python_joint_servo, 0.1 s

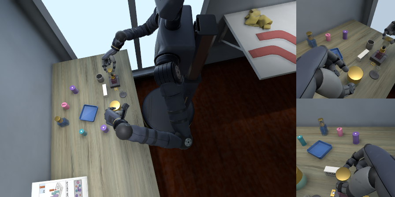R joints 21 27 -40 128 34 -67 64, 426 21 156, -11 67 -73, 99 16 0, 16, tips 15 26 124, 15 69 125, 6 45 63, -10 42 56, -22 42 51. L joints -28 47 49 127 103 -84 12, 325 330 235, -14 -61 -78, -97 22 0, 15, tips 15 -26 124, 15 -68 126, 6 -44 74, -10 -40 66, -21 -39 59. Torso joints 717. Base. Camera 120 673 1107, 5 -43 -90, -100 -4 -3
right.servo_j([0.362, 0.467, -0.694, 2.238, 0.590, -1.178, 1.110])
right.gripper.move(0.016)
right.move_thumb(0.015, 0.026, 0.124)
right.move_index(0.015, 0.069, 0.125)
right.move_middle(0.006, 0.045, 0.063)
right.move_ring(-0.010, 0.042, 0.056)
right.move_little(-0.022, 0.042, 0.051)
left.servo_j([-0.483, 0.828, 0.863, 2.225, 1.790, -1.461, 0.209])
left.gripper.move(0.015)
left.move_thumb(0.015, -0.026, 0.124)
left.move_index(0.015, -0.068, 0.126)
left.move_middle(0.006, -0.044, 0.074)
left.move_ring(-0.010, -0.040, 0.066)
left.move_little(-0.021, -0.039, 0.059)
torso.move(0.717)
base.move(0.000, 0.000, 0.000)

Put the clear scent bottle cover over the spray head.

right.servo_j([0.347, 0.468, -0.698, 2.232, 0.579, -1.161, 1.105])
right.gripper.move(0.001)
right.move_thumb(0.016, 0.038, 0.122)
right.move_index(0.016, 0.057, 0.123)
right.move_middle(0.006, 0.044, 0.063)
right.move_little(-0.021, 0.041, 0.052)
left.move_index(0.015, -0.067, 0.126)
left.move_little(-0.021, -0.040, 0.059)
